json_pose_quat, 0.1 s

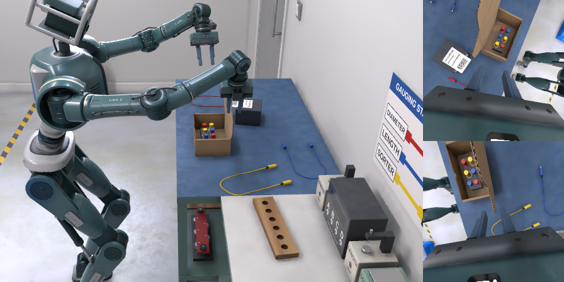R 620 -153 228, 1 28 -96, 100 -2 0, 28. L 552 191 269, 7 -46 -89, -99 -16 0, 40. Base. Camera 370 -1657 1003, 10 85 -51, 99 -10 2
{"right": {"position": [0.620, -0.153, 0.228], "rotation": [0.097, -0.707, -0.694, -0.100], "gripper": 0.028}, "left": {"position": [0.552, 0.191, 0.269], "rotation": [0.154, 0.739, -0.631, 0.181], "gripper": 0.040}, "base": [0.000, 0.000, 0.000]}

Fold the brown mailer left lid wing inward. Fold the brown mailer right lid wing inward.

{"left": {"position": [0.576, 0.177, 0.260], "rotation": [0.116, 0.713, -0.679, 0.134], "gripper": 0.028}}
